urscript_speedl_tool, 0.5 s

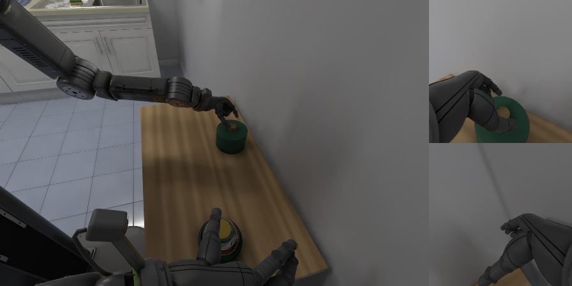R 54 260 96, 47 40 79, 87 -10 -48, 81, tips 13 -10 103, 18 89 104, 3 90 105, -11 90 102, -24 88 86. L 73 431 524, 63 70 -33, -47 0 -88, 32, tips 13 -8 105, 13 -70 106, 5 -37 62, -9 -34 56, -18 -32 50. Camera 543, 2 72 69, 100 -3 0

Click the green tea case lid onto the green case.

speedl(in_tool([0.000, 0.000, 0.000, 0.00, 0.00, 0.00]), a=5) # right
rq_move(0) # right
set_thumb([0.000, 0.000, 0.000]) # right
set_index([0.000, 0.000, 0.000]) # right
set_middle([0.000, 0.000, 0.000]) # right
set_ring([0.000, 0.000, 0.000]) # right
set_little([0.000, 0.000, 0.000]) # right
speedl(in_tool([-0.033, -0.001, 0.032, 0.00, 0.00, 0.00]), a=5) # left
rq_move(179) # left
set_thumb([0.000, 0.003, 0.000]) # left
set_index([0.000, 0.001, 0.000]) # left
set_middle([0.000, 0.000, 0.000]) # left
set_ring([0.000, 0.000, 0.000]) # left
set_little([0.000, 0.000, 0.000]) # left
